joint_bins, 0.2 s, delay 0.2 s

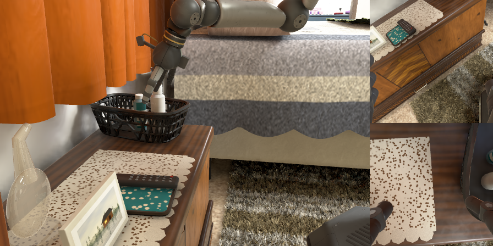R joints 9 23 9 85 -23 -79 148, 564 -503 194, 25 -34 -91, -71 -70 6, 87, tips 0 -57 145, 23 103 129, 0 48 147, -23 102 129. L joints -18 37 -15 123 -47 -15 90, 364 62 254, 34 -77 -54, -92 -17 -35, 126, tips 0 76 145, 23 -74 147, 0 -74 147, -23 -74 147. Torso joints 695. Camera 1036 353 414, -54 -79 -31, -83 56 0

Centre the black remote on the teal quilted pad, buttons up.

144 122 105 112 145 129 125 147 128 126 128 128 127 129 128 126 128 128 127 129 128 128 128 128 128 128 128 255 128 128 128 128 128 128 128 128 128 128 128 128 128
